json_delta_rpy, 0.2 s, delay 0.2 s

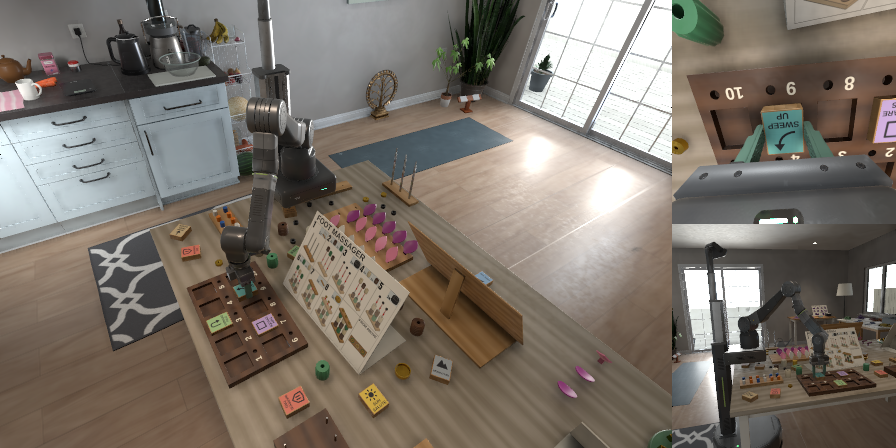R 455 -418 43, 0 1 -100, 100 0 0, 53. Base. Camera 1301 -629 1042, -63 42 -65, 53 84 3

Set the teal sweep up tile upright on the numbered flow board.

{"arm": {"position": {"x": 0.3, "y": -0.2, "z": -5.1}, "grip": 0.38}}
